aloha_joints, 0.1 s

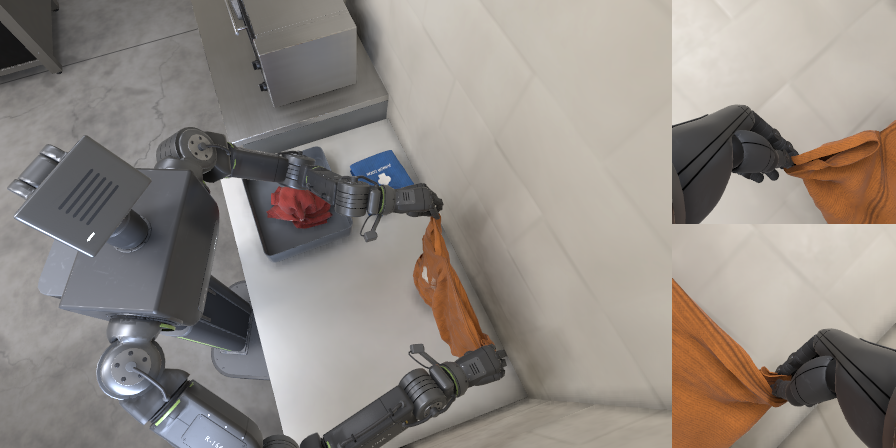R joints 63 35 -67 74 38 -17 30, 734 -134 354, 55 26 -79, 71 34 61, 0, tips 14 33 105, 18 45 106, 3 44 107, -11 38 103, -23 40 92. L joints 36 22 -30 117 -8 -77 41, 611 149 432, 61 6 -79, -79 -8 -61, 0, tips 10 -42 104, 19 -44 106, 2 -45 107, -11 -38 102, -23 -40 92. Torso joints 899. Base. Camera 450 -215 1208, -7 39 -92, 100 6 -5
[0.625, 0.386, -0.532, 2.047, -0.145, -1.344, 0.708, 0.00, 0.010, -0.042, 0.104, 0.019, -0.044, 0.106, 0.002, -0.045, 0.107, -0.011, -0.038, 0.102, -0.023, -0.040, 0.092, 1.098, 0.613, -1.169, 1.285, 0.660, -0.296, 0.530, 0.00, 0.014, 0.033, 0.105, 0.018, 0.045, 0.106, 0.003, 0.044, 0.107, -0.011, 0.038, 0.103, -0.023, 0.040, 0.092, 0.899, 0.000, 0.000, 0.000]

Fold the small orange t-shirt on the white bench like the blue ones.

[0.715, 0.381, -0.509, 1.996, -0.141, -1.312, 0.681, 0.00, 0.022, -0.085, 0.067, 0.015, -0.014, 0.088, 0.005, -0.027, 0.096, -0.011, -0.039, 0.102, -0.023, -0.040, 0.092, 1.163, 0.595, -1.183, 1.237, 0.712, -0.236, 0.501, 0.00, 0.021, 0.081, 0.067, 0.015, 0.013, 0.087, 0.005, 0.026, 0.095, -0.011, 0.039, 0.102, -0.023, 0.041, 0.092, 0.899, 0.000, 0.000, 0.000]
